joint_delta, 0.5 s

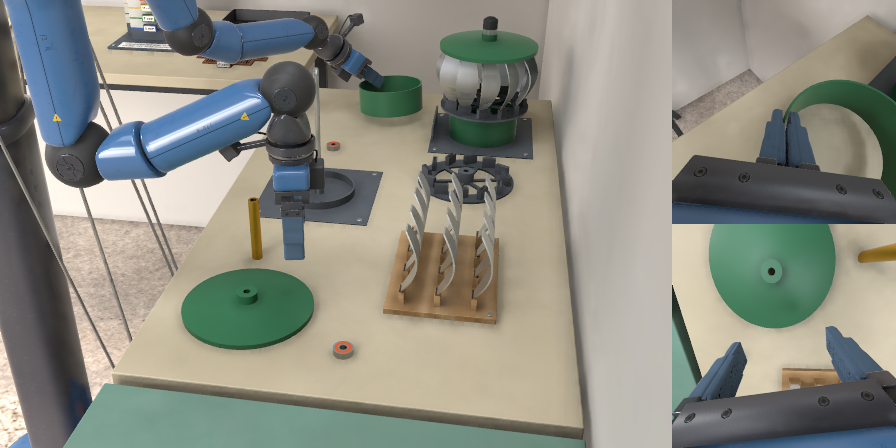R joints 6 -5 120 0 -115 -6, 388 -250 131, 0 0 -100, 0 100 0, 94. L joints 40 15 69 16 -35 159, 570 578 62, 68 36 -64, 47 -88 0, 7. Torso joints 803. Base. Camera 424 -1307 750, 2 87 -50, 100 -3 -1

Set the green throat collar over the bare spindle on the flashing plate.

L476426764515263464493
